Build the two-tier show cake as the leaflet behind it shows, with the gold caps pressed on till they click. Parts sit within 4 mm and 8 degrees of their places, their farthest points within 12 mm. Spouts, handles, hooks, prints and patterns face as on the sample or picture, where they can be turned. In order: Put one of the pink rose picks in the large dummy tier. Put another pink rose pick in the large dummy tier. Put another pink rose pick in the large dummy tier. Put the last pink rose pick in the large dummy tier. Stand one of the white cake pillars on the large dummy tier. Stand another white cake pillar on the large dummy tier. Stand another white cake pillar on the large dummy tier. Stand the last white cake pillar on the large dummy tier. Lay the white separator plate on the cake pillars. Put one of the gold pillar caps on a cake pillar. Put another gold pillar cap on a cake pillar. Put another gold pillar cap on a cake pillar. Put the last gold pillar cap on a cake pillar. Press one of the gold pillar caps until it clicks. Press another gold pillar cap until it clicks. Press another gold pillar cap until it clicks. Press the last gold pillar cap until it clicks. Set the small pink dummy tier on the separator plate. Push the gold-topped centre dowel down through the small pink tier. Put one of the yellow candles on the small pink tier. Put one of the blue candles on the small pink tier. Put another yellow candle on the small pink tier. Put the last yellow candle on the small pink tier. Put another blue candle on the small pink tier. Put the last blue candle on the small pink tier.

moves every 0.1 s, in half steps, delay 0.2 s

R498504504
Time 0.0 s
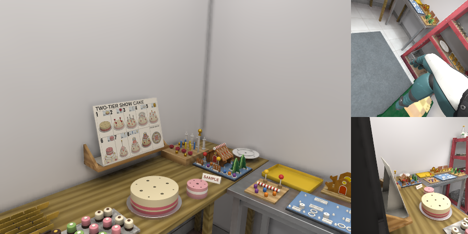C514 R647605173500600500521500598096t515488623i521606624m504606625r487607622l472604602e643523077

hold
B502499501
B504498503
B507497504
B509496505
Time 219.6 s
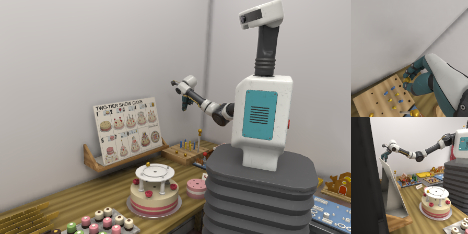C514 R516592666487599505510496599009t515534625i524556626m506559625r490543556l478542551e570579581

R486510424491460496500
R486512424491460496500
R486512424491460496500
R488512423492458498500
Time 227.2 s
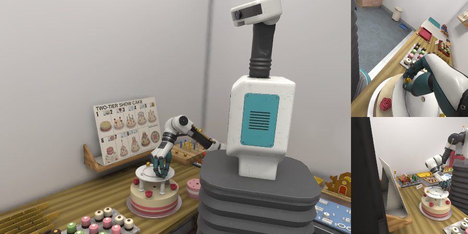C514 R493629508506599484442490419012t515533625i525558628m506561626r490543556l478542551e574615525

Rt500494499i501515498m500508500r500500504l501497503
Rt500498499i499507498m500502500r500499504l500498505
Rt500501500i499499499l500499503
Rm500497500r500497504l500500502
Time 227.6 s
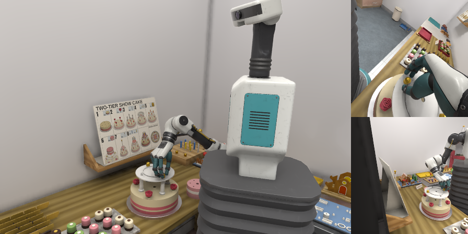C514 R493628508506599484442490419028t515526624i525570626m506569625r490542560l479539554e574615525

Ri500498500r500498504l501500502
Rr500499504
R498504489i500499500r500500502
Rr500500502l500500502
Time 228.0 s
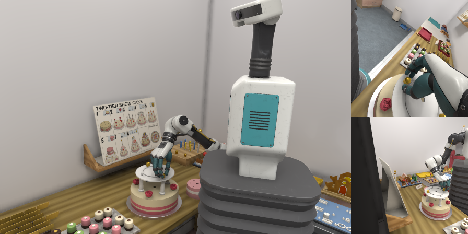C514 R493628508506599484442490419024t515528624i524567625m506566625r490540564l479539556e574615525

hold
R499504494l500500502
hold
hold
R500482493501502497500t500493500i500507500m500507500
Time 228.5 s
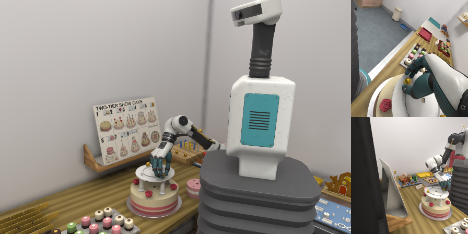C514 R493629508506598484442490419023t515528624i524566625m506566625r490540566l479539559e574616524

R499464494502506496500
R498450504504516491500
R498452515507526484500
R501462532509532480500m500501500
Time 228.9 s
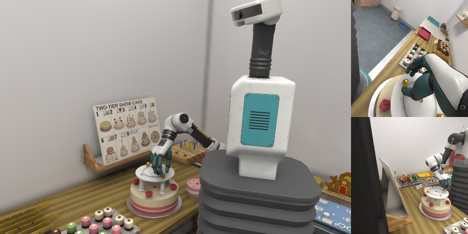C514 R493624508507599484440491420035t515522624i524572625m506571625r490540566l479539559e573615525

R502478546512534481500
R504494556512536481500
R503504562515538482500
R505510565515536482500
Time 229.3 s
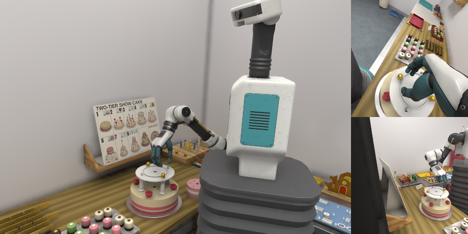C514 R493618516515598488424504435037t515521624i524573625m506573625r490540566l479539559e571611534

R507514564516536483500
R509516567517536485500
R508518570519536486500
R507520573519536486500
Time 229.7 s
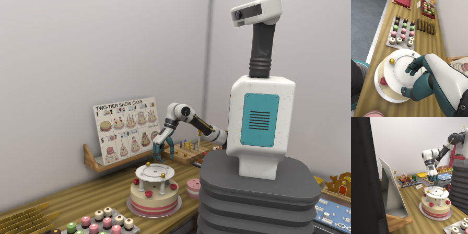C514 R495619529524597491412518456037t515521624i524573625m506573625r490540566l479539559e574605545

R509520572519536486500
R511522575520536487500
R512522580521536489500
R514522583523536491500
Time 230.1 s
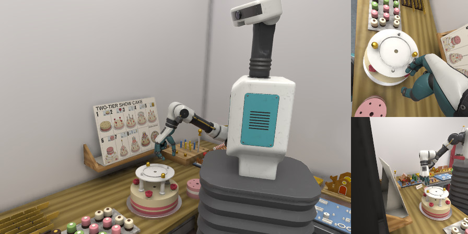C514 R496622544531595496407530481037t515521624i524573625m506573625r490540566l479539559e578599551

R514522588522536494500
R515522589523536495500
R516524596523536495500
R519524599522538498500
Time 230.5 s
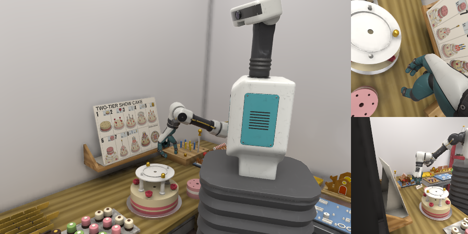C514 R499626561536593501407536508037t515521624i524573625m506573625r490540566l479539559e581594556

R519522603522538501500
R522520608521536504500
R525520614522536505500
R529520616520536509500
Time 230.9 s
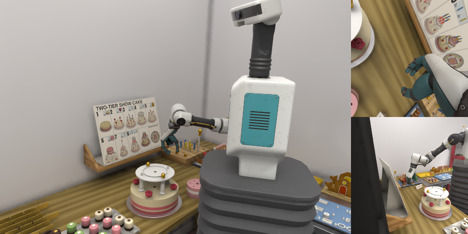C514 R502631584537593505414533538037t515521624i524573625m506573625r490540566l479539559e586586561

R530518618517536513500
R533514618516534514500
R533510618513532518500
R533508618510530520500
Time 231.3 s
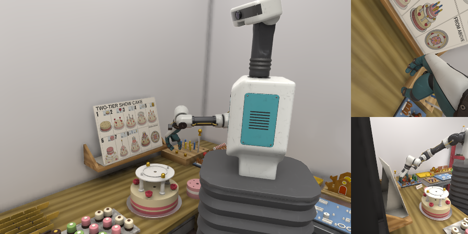C514 R506634607532594507423522560037t515521624i524573625m506573625r490540566l479539559e589577567

R531510619507530524500
R528512619505528527500
R525520614504526530500
R512542596501524532500
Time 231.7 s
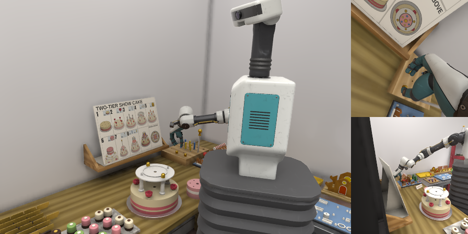C514 R509637628522597506433511573037t515521624i524573625m506573625r490540566l479539559e590572569

R499564571498522532500
R490570534499516524500
R490558506501508516500
R495532489
